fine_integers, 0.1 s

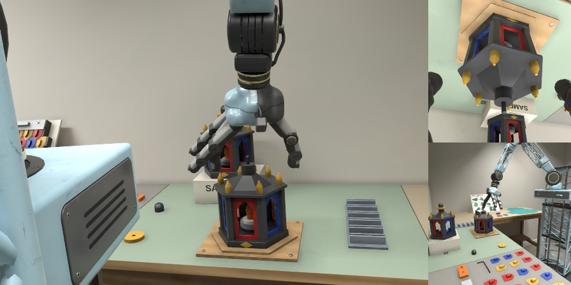R 629 -219 209, 35 6 -94, -10 99 3, 139, tips 0 -82 176, 30 125 157, 0 80 178, -30 125 157. Camera -205 -253 423, 97 13 -20, 12 -99 -8
62864,-21901,20885,-1367,27806,682,13852,0,-8220,17644,3034,12463,15692,0,7962,17847,-3034,12513,15654

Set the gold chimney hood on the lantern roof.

62555,-19566,21765,-2101,27967,829,12212,0,-7420,17644,3034,12422,15740,0,6962,17847,-3034,12573,15652
